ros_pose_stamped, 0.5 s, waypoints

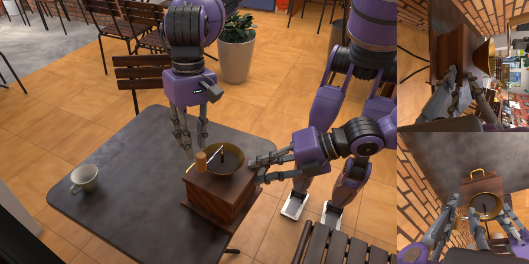R 662 -301 967, 17 8 -98, -82 57 -9, 30. L 561 -172 845, 30 -80 -53, 18 -49 85, 22. Camera 1042 -33 1401, -63 -41 -66, -51 86 -5
right_pose: {position: {x: 0.6617, y: -0.3006, z: 0.9669}, orientation: {x: -0.465, y: 0.880, z: -0.003, w: 0.094}}
right_gripper: {position: 0.0300}
left_pose: {position: {x: 0.5605, y: -0.1720, z: 0.8453}, orientation: {x: 0.860, y: 0.155, z: 0.088, w: 0.479}}
left_gripper: {position: 0.0218}

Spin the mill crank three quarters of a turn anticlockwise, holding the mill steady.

right_pose: {position: {x: 0.6633, y: -0.2988, z: 0.9656}, orientation: {x: -0.477, y: 0.874, z: -0.004, w: 0.094}}
left_pose: {position: {x: 0.5619, y: -0.1726, z: 0.8452}, orientation: {x: 0.861, y: 0.157, z: 0.086, w: 0.476}}
left_gripper: {position: 0.0089}
